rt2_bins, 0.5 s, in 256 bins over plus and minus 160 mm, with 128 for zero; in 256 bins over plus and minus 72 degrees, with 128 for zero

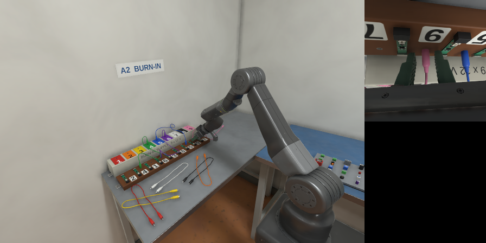R 746 -118 846, 68 18 -71, -28 96 -2, 28. Base. Camera 4 563 1406, 72 -57 -39, -64 -76 -7

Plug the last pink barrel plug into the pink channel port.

0 120 126 141 128 128 128 189 128 128 128
